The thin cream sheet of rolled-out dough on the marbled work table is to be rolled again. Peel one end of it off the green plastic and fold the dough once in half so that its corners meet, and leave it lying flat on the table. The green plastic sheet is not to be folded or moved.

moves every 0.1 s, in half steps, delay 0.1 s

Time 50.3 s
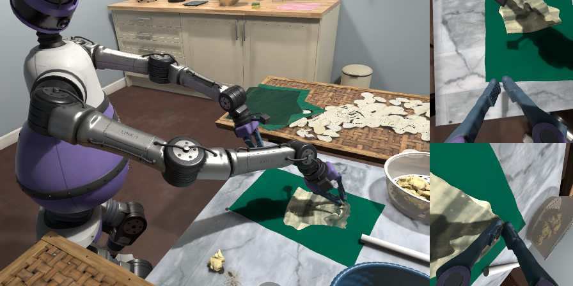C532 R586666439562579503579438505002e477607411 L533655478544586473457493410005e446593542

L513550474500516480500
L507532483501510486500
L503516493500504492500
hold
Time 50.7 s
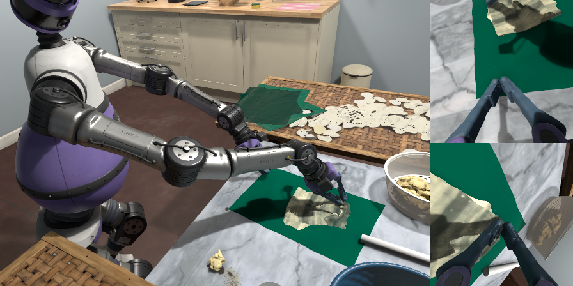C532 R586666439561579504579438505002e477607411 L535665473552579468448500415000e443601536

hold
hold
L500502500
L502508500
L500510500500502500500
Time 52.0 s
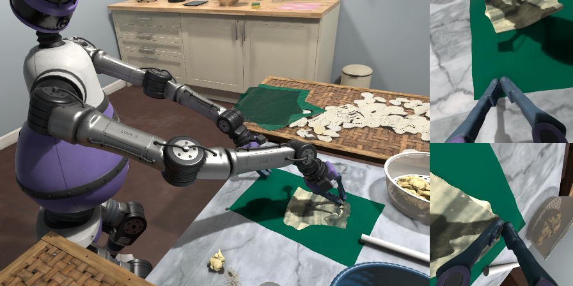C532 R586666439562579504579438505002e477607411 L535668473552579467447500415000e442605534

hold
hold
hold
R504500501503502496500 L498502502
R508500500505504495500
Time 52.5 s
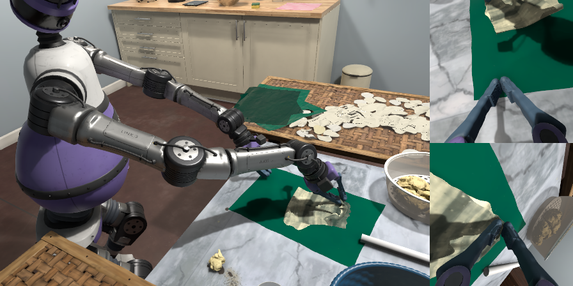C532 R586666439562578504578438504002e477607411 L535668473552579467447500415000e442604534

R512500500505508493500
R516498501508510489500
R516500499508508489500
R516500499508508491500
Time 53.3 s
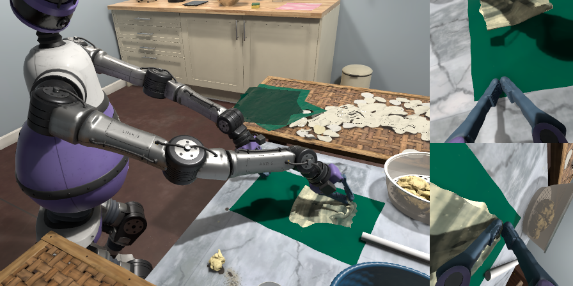C532 R591666439571570504570430490002e477608415 L535668473552579467447500415000e442605535

hold
hold
R506496499502500500511
R513490498502500498518
R514484501
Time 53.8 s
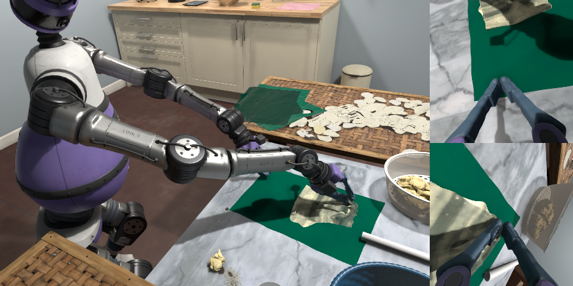C532 R592665439571570504570430490004e478608416 L535668473552579467447500415000e442605535

R512480502500500500514
R506468499501504504500
R499460494505506507500
R492464488508510510500
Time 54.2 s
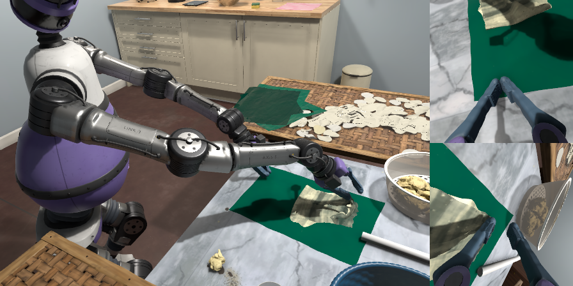C532 R594659439570571504571431488024e479605418 L535668473552579467447500415000e442605535

R487476485512514514500
R478482477513520519500
R467484469514526523503
R460490462516530525500
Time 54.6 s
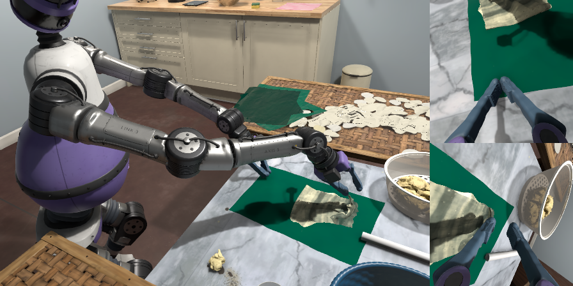C532 R590653435561579502576441472024e479602413 L535668474552579467447500415000e442605535

R457498459516530525500
R453508456514530525500
R451516456512528525500
R460516466508522520500
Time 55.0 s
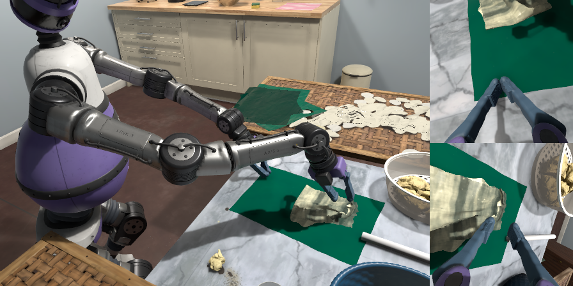C532 R580653425546589499576461449027e478601405 L535668474552579467447500415000e442605535

R472512474505514515500
R484508487502508509500
hold
hold
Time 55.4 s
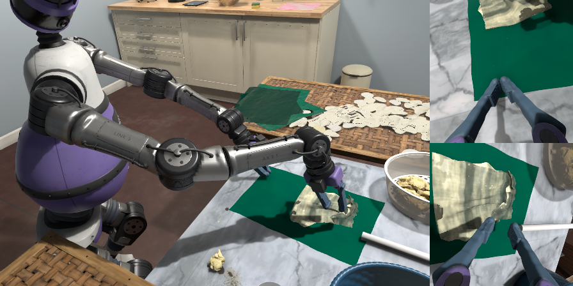C532 R574656421537593498574469440027e476602401 L535668474552579467447500415000e442605535

hold
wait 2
R502504500504514499503
R502510502510530500500
R501516504518544501500
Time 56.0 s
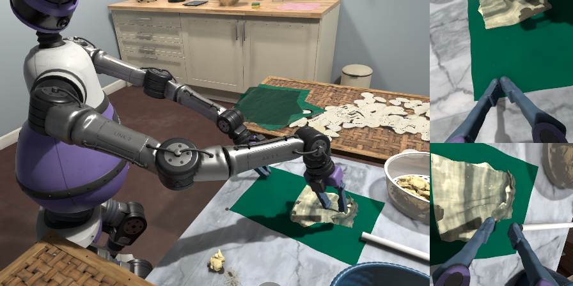C532 R575656421537593498571470436027e477602402 L535668474552579467447500415000e442605535

R502520502524556503500
R502522502522556502500
R502522502518550501500
R502524502514534503500
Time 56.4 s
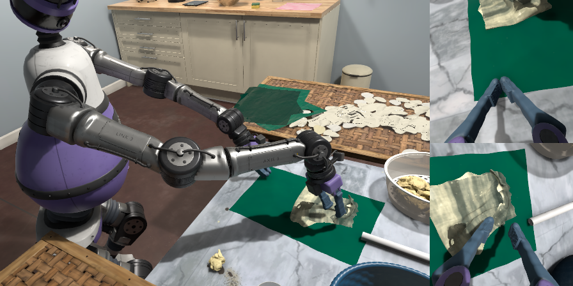C532 R575660422535594498541483410030e477604406 L535668474552579467447500415000e442605535

R502522500508518501497
R500518500502508498500
R500516500500502500490
R500510498
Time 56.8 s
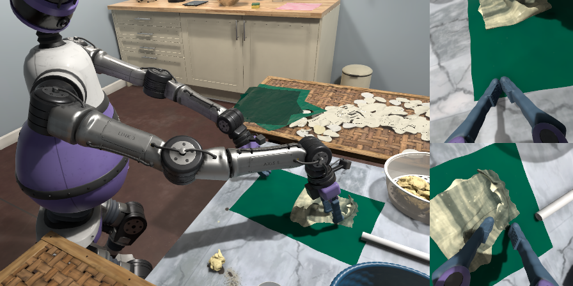C532 R575665422534594499524490404028e477605408 L535668474552579467447500415000e442605535

R502504500500500500490
R500504498
R500504500500500500489
R502504500
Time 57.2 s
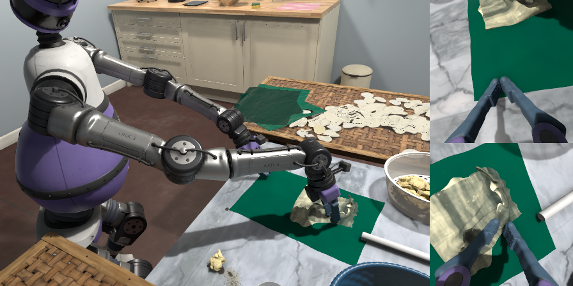C532 R575666422534594499524490404010e478605410 L535668474552579467447500415000e442605535

R502504500
hold
hold
hold
R502490498496490499500
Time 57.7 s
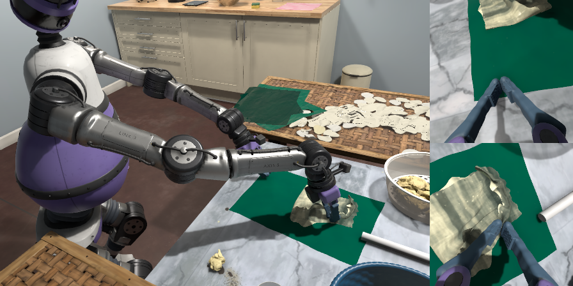C532 R575667422534594499524490404001e478605410 L535668474552579467447500415000e442605535

R503480494492480499500
R508480489490470498500
R511486484487464495500e503488486
R513490484483460493500
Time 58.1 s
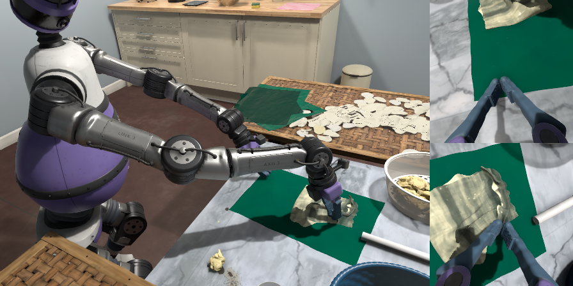C532 R576664420535594499537485409001e478604409 L535668474552579467447500415000e442605535

R513496484481460492500
R515502487481460492500
R515508487481460490500
R514512488481462490500
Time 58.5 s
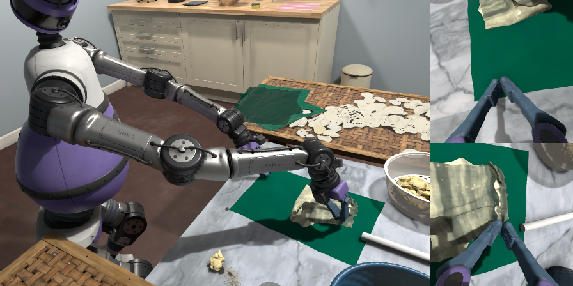C532 R579663417541591498562470427001e478603407 L535668474552579467447500415000e442605535

R512514490481466490500
R509516494485476493500
R505514495491484494500
R502506498494492497500
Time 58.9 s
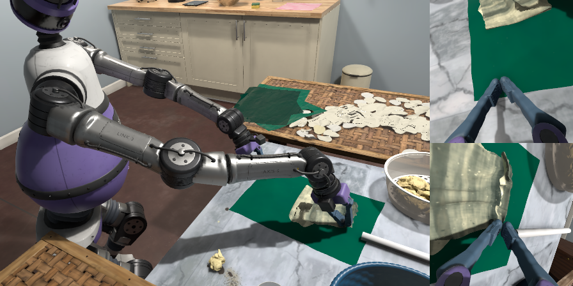C532 R582666415547588497575458449001e477605406 L535668474552579467447500415000e442605535

R502502498498498500500
hold
R500500502
hold
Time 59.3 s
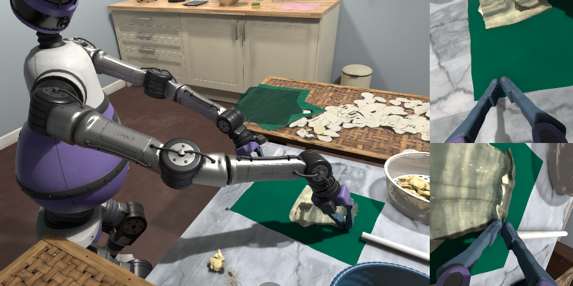C532 R582666414549587497576456453001e477605406 L535668474552579467447500415000e442605535

hold
hold
R505500497500500498500
R509500496501500496500
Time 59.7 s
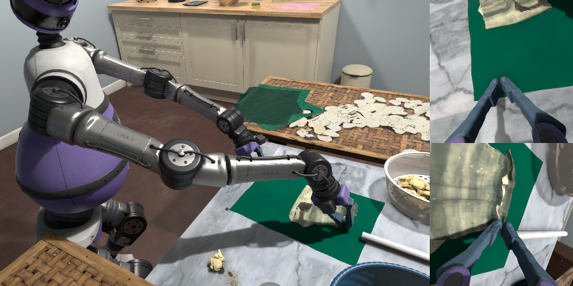C532 R582666414549587497576456453001e477605406 L535668474552579467447500415000e442605535

R513500496501500494500
R513498496499500494512
R511494496499500494500
R511490496499500494514
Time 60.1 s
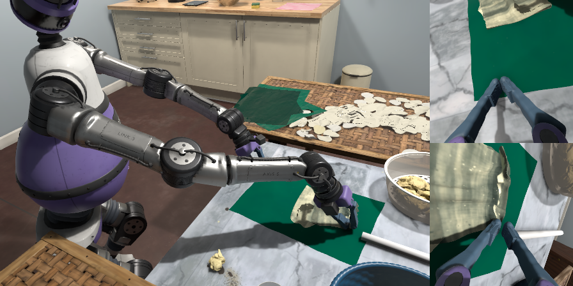C532 R585666414552585497574452453011e477605407 L535668474552579467447500415000e442605535

R511486494
R511478498500500500504
R505466505501498504500
R498456512500494508500
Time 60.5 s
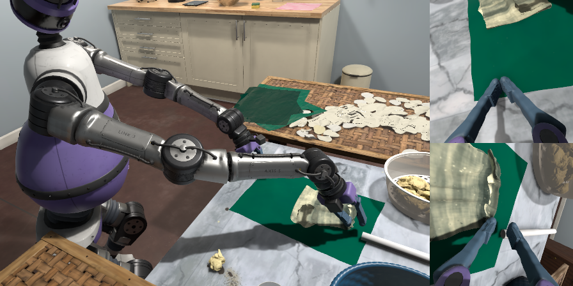C532 R587662413554584497574451453022e478603408 L535668474552579467447500415000e442605535

R487456526496488511500
R481464537494484511500
R487480526497488507500
R496494509
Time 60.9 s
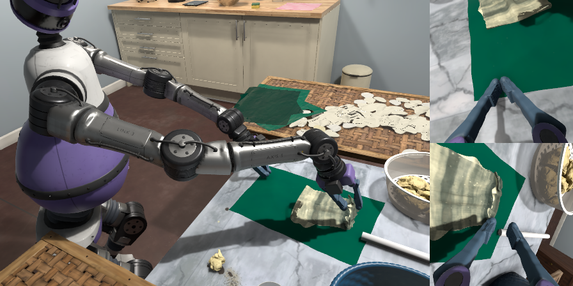C532 R584653419548588499581456461022e479600406 L535668474552579467447500415000e442605535

hold
hold
R480498510501502506504 L497484504500500500510
R457496524503504515511 L495464507502498502500
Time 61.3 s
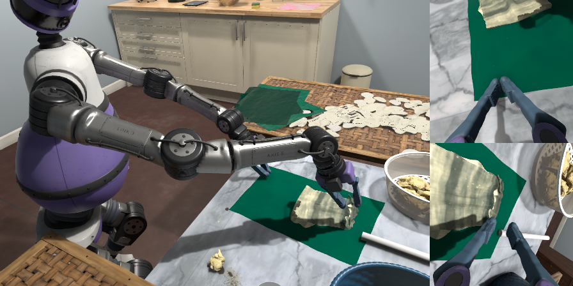C532 R583652420546589500582457461022e479599407 L535667474552579467447500415000e442605535

R432494536504506521500e487504463 L489444514501498504500
R411494548503508527518e487504463 L484432519503498505517
R400500554502508531500e489508473 L480428529502496509500
R402506557504508531511e491510484 L477430534502494511509
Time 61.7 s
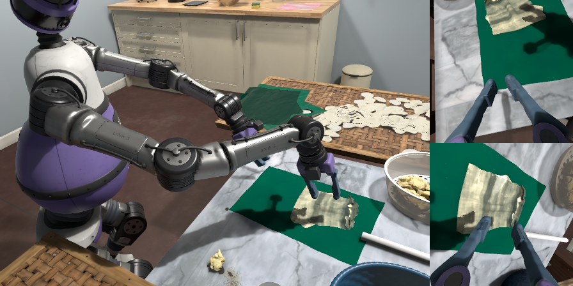C532 R567651429531595500586472457042e476601399 L532654477550581470448500414018e445600546

R404516555502508531500 L474434540502492513500
R406528553502508531504 L471438543503492515509
R417544549501508527500 L471442547503490519500e502460543
R433556540500506522500 L468446551503488519507e500460545
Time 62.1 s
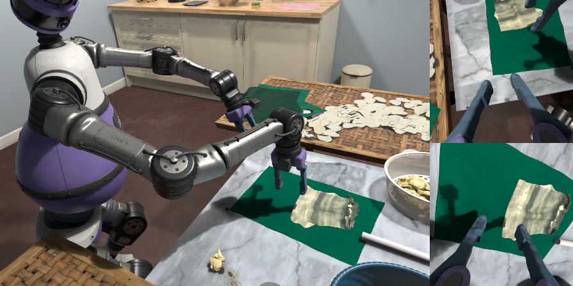C532 R546656441510600500587492451056e474604397 L526640487544586474454497411036e447592558

R456554526501504515500 L468454551503488519500
R477542514500502508500 L473462546503488517500
R491522504 L479472535502492513500
L485482524500494510500
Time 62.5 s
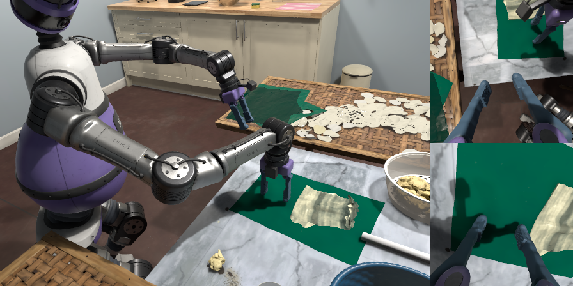C532 R538666446500600500586500449056e473609399 L520630497535591480463493407042e446584567

L493492513
L497498504500500502503
R502502500
hold
